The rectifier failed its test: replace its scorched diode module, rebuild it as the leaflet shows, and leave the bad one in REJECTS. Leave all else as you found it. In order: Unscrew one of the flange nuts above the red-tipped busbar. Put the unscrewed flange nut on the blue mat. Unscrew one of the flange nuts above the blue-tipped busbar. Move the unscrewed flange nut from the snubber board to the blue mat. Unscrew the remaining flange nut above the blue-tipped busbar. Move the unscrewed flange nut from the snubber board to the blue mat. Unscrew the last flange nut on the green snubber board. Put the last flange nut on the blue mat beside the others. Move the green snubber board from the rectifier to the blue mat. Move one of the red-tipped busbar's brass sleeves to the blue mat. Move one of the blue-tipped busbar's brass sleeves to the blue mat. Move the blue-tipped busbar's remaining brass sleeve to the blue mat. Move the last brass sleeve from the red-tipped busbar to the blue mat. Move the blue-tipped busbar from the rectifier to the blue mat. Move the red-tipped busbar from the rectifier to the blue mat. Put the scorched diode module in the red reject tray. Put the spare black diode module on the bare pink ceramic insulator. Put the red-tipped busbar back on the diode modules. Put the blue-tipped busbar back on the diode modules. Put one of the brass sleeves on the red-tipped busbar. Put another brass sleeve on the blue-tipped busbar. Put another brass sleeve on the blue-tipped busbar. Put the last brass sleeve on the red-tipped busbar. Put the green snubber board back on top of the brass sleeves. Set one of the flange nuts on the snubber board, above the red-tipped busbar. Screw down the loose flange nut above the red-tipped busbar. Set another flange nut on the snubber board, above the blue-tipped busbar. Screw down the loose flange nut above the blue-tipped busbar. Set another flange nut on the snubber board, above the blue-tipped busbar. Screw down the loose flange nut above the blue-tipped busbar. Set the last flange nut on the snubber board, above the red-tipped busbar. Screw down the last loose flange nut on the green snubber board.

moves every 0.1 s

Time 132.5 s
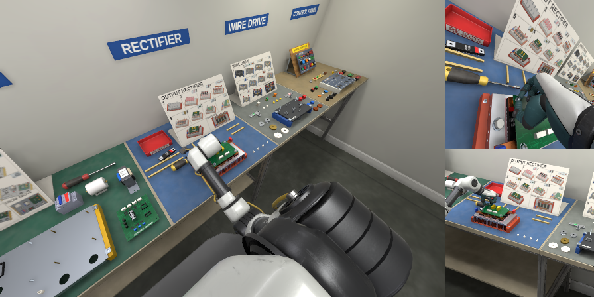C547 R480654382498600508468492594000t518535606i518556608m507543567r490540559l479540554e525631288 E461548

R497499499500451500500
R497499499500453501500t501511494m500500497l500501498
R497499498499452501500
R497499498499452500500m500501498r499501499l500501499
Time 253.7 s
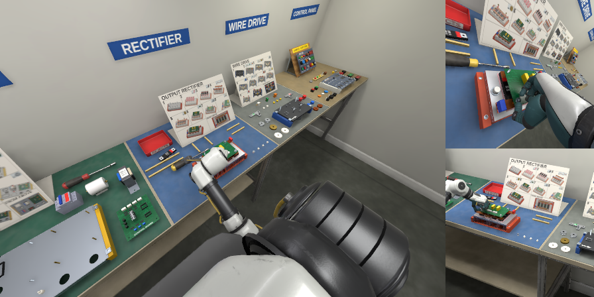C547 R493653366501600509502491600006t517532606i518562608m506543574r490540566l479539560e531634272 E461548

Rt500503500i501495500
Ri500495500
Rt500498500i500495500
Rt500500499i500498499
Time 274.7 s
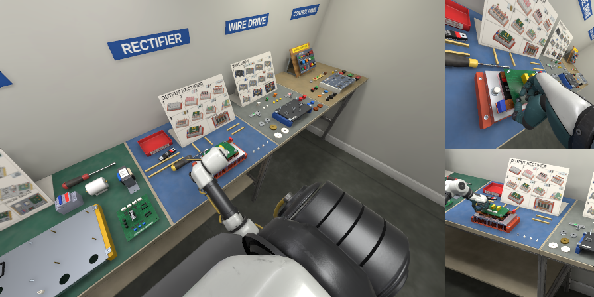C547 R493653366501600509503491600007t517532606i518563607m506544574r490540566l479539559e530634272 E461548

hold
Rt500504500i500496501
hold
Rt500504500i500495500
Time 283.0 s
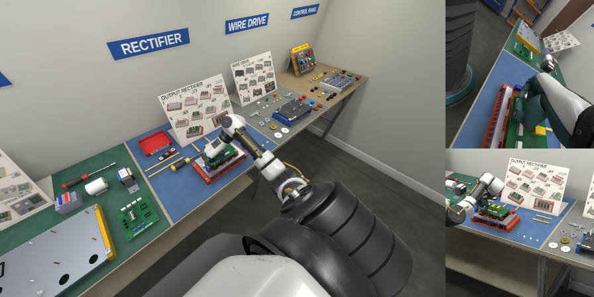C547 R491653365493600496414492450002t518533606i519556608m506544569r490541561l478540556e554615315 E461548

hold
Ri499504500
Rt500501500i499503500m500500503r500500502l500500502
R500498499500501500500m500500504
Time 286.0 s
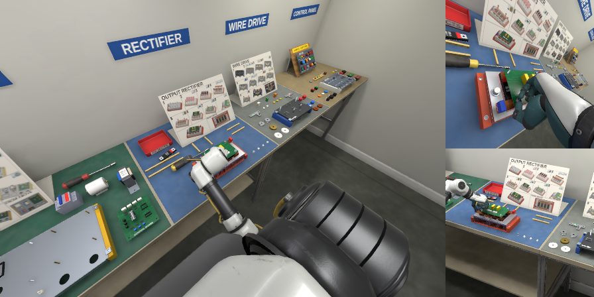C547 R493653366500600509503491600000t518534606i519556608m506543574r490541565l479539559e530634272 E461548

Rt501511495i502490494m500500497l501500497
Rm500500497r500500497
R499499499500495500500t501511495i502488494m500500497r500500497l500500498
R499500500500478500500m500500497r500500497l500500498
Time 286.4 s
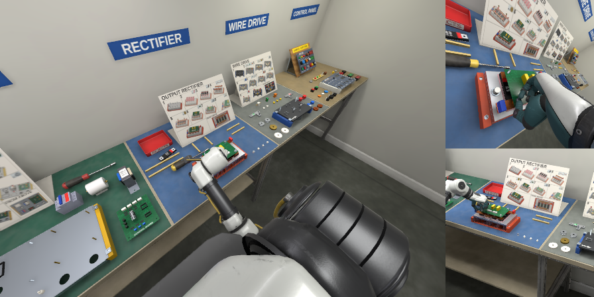C547 R493653366500600509500491600000t518535606i519556608m506543570r490540562l479540556e531634272 E461548

R499500501500461500500t501511494i502488493m500500497r500500497l500500498
R499500501500453500500
R499500501499451500500m500500497r500501497l500501498
R499500501499453500500
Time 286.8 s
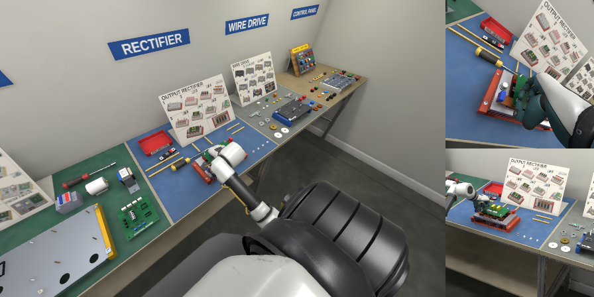C547 R492653366496600507443492582000t518535606i519556608m506543566r490541559l479540554e555630283 E461548

R498500500499453500500
R498500500500454501500m500501498r499501499l500501498
R498500500500457501500
R499500500500473501500
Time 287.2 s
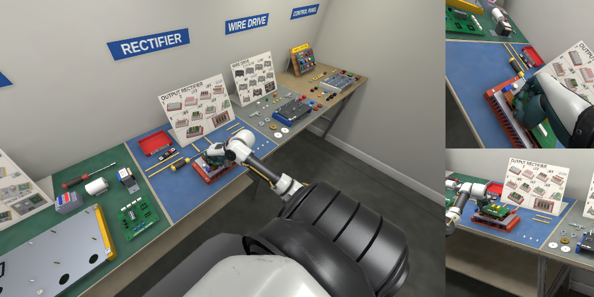C547 R491652366492600503405492531000t518535606i519556608m506544564r490542557l478541551e571617300 E461548

R499500500m500501499r500501499
hold
hold
Rt501506497i501494496
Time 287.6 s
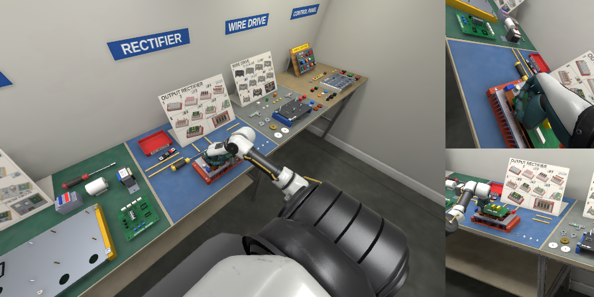C547 R491652366491600502403491522000t517535606i519556608m506545563r490543556l478541551e572615302 E461548

Rt501500500i500499500
Rt500498500i500502500
Rt500495502i500504500
Rt500495500i500504500
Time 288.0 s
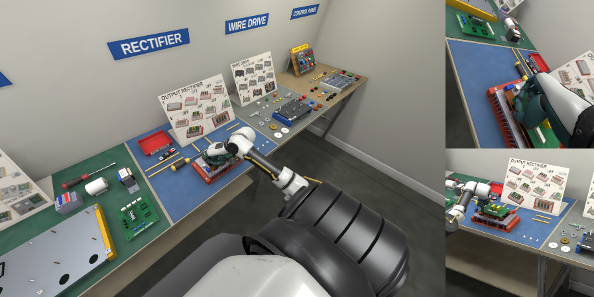C547 R492653366491600502403491522003t518533606i519558608m506545563r490543556l478541551e572615302 E461548

hold
Rt500500499i499503500m500499504r500498504l500499503
Rt500502500m500499506r500499504
R499498499500509500500m500500506r500498504l501498504
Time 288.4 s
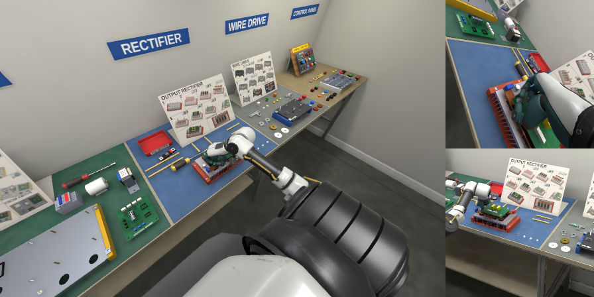C547 R492653366491600502403491522007t518531606i518562608m506544566r490541559l478541553e572615302 E461548

R499497499500527500500m500500506r500499505l501499504
R500496499500540500500m500499505
R500496498500545499500m500500502r500500504l500500503
R500498499501546499500m500500502
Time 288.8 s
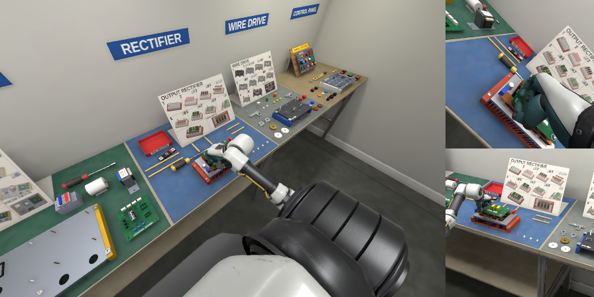C547 R492652366493600505424492565006t518532606i518562608m506544572r490540564l479539558e565624290 E461548

R500500499501547499500m500500502r500500502l500500502
R500501499501547499500
R499501499500539499500
R499500499500522499500
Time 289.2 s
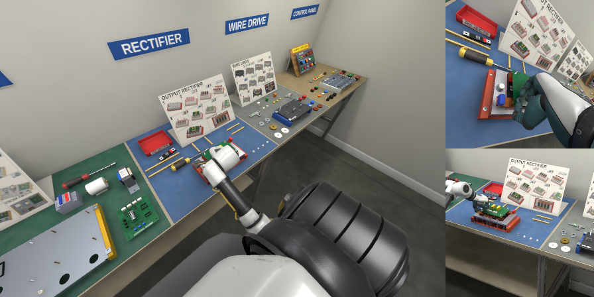C547 R493653366497600508477492597006t518532606i518562608m506543574r490540566l478539559e541633275 E461548

hold
R500499500
hold
R499499499500495499500
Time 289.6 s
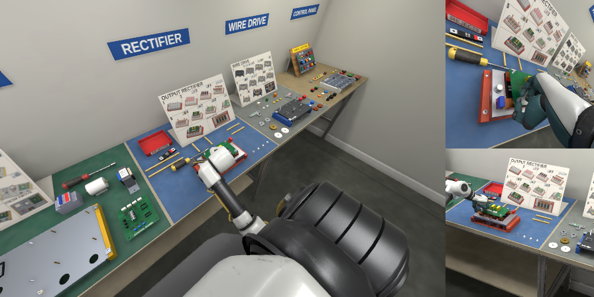C547 R493653366498600508483492598006t518532606i518562608m506543574r490540566l478539559e538634274 E461548

R499499500500486500500
R499499500500483500500
R500498500501489500500
hold
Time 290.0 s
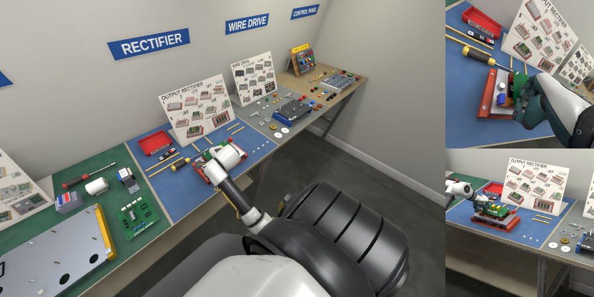C547 R493653366498600508466491594006t518532606i518562608m506543574r490540566l478539559e545633277 E461548

hold
hold
Rt500505501i501495500
hold
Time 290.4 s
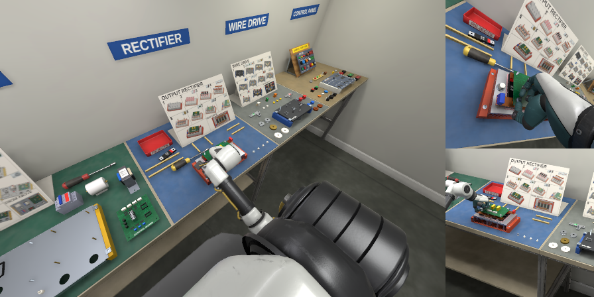C547 R493653366497600509466491594004t518533606i518561608m506544574r490540566l478539559e545633277 E461548

Rt500504500i500495500
Rt500498500i500495500
Rt500499499i500498499
Rt500502498i501496497m500500498r500500498l501500498
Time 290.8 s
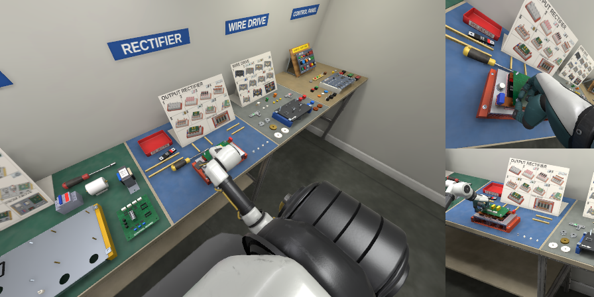C547 R493653366497600509466491594002t518533607i518557609m506544574r490540566l478539559e545633277 E461548

R499500499499491500500m500500497r500500497
R498499500499474500500t501505498i501496498m500500497r500500497l501500497
R499499500500460500500t501505498i501495497m500500497r500500497
R499499500500455500500t501504499i501496498m500500497r500500497l500500498
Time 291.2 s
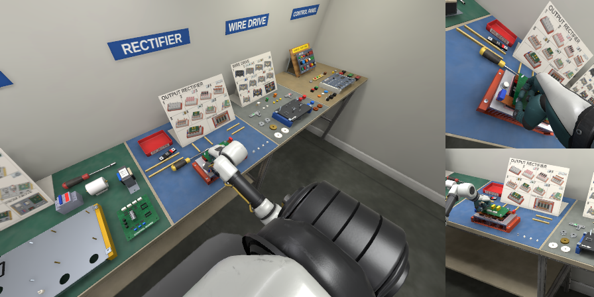C547 R493653366495600507438492578001t518534606i519557608m506544571r490540563l479539556e558628285 E461548

R498499500500454500500m500500497l500500498
R497499500499454501500
R497499499499454501500t500503499m500500498r500501499l500501499
R498499499499458501500
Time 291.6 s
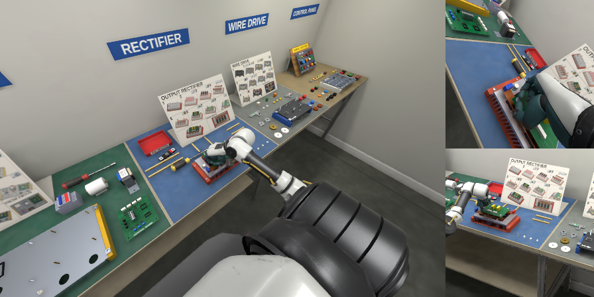C547 R491653366493600502403492523001t517535606i519557608m507544568r490540560l479540554e571616302 E461548

R498499499499473501500
hold
hold
R500498499
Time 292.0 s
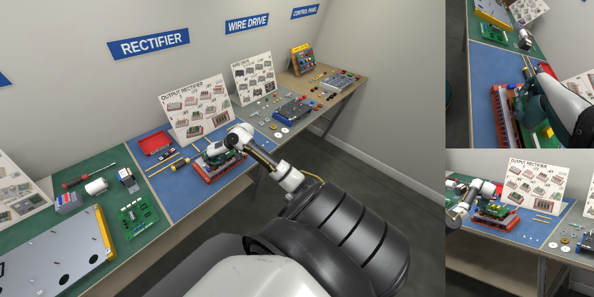C547 R491653366492600500400492500001t517534606i519557608m507544567r490541560l478540554e569614307 E461548

R500494499
R500489499
R502483501501503500500t501504498i500495497r500501499l500500499
R506481504501508500500
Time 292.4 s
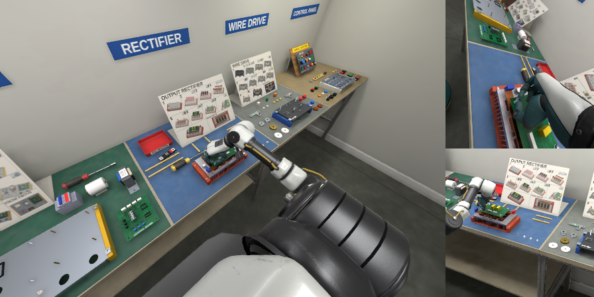C547 R492649366491600500400491501001t517534606i519557608m507544567r490541560l478540554e572612308 E461548

R516488510500518500500m500501499r500501498
R525496516500528500500
R531501520500534500500
R533501522500537500500
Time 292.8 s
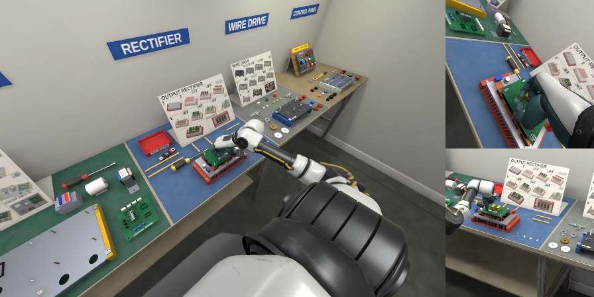C547 R501647373492600503407492536002t518534606i518557608m507545566r490542558l478540553e585601307 E461548

R534501523501538500500
R535501524501538500500t501503499r500500501
R539502527501538500500
R544503531501537499500
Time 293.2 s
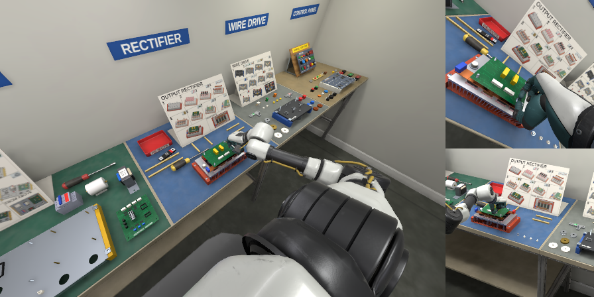C547 R517648383494600506440491579002t518534607i519556608m507545566r490542559l478540553e592594305 E461548

R549503533500534499500i501496498m500499501l501500501
R551503534500530499500
R552503536501526499500
R551505535501522499500
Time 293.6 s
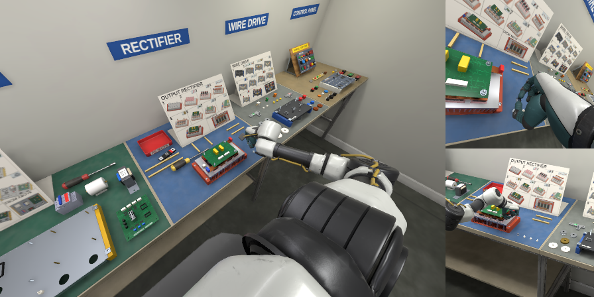C547 R537650398498600508479492597001t518534607i519556608m507544567r490542559l479540554e594589308 E461548

R546515531501518499500
R538528524500515499500
R521539513500509499500
R507540504
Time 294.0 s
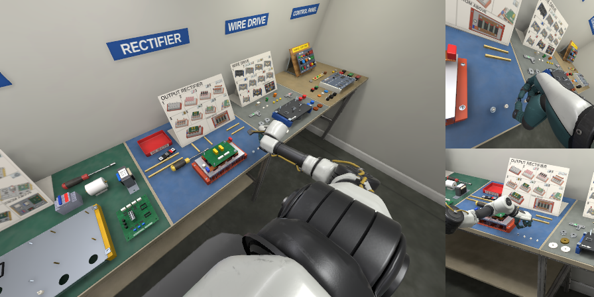C547 R553660409500600508499492600001t518534607i519556608m507544567r490542559l479540554e586600307 E461548

R499529499
R498515498
hold
R499500499
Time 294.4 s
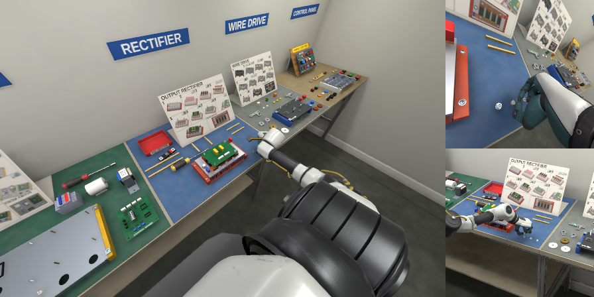C547 R553668409500600509499491600001t518534607i519556608m507544567r490542559l479540554e581607305 E461548

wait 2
R499499499
hold
R499502499
R499507500
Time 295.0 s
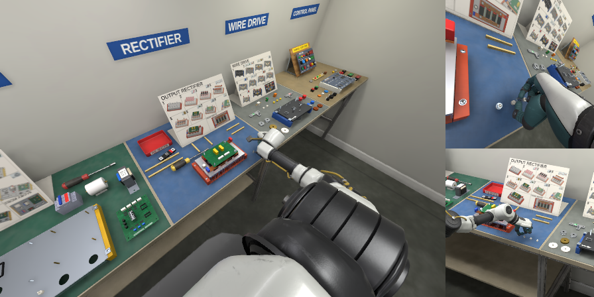C547 R553669409501600509499491600001t518534607i519556608m507544567r490542559l479540554e580607305 E461548

R498510500
R498508500
R499505499
hold
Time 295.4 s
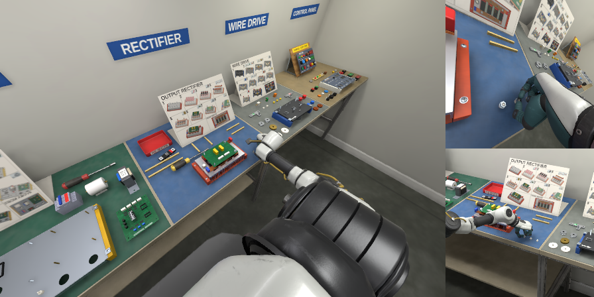C547 R553673409501600509499491600001t518534607i519556608m507544567r490542559l479540554e577610304 E461548

hold
hold
hold
Rt500503499i501497498
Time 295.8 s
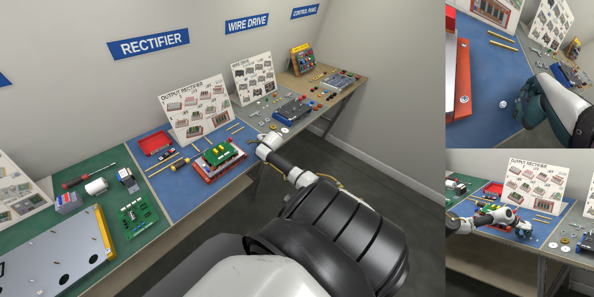C547 R553673409501600509499491600001t518534607i519556608m507544567r490542559l479540554e577610304 E461548

Rt500501500i500499500
Rt500499500i500501500
Rt500496501i499503500
Rt500495501i499505500
